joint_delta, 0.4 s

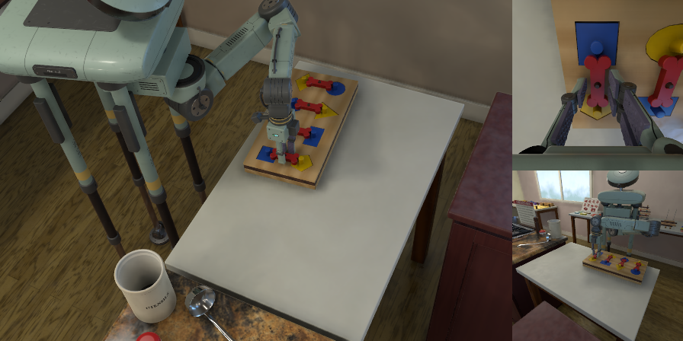R joints -56 105 69 136 -115 -93 -74, 518 -85 70, 0 0 -100, 17 99 0, 32. Torso joints 618. Base. Camera 850 -1255 1501, -22 59 -78, 97 22 -10

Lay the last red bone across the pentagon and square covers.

R501517453475457472506500 B500500500
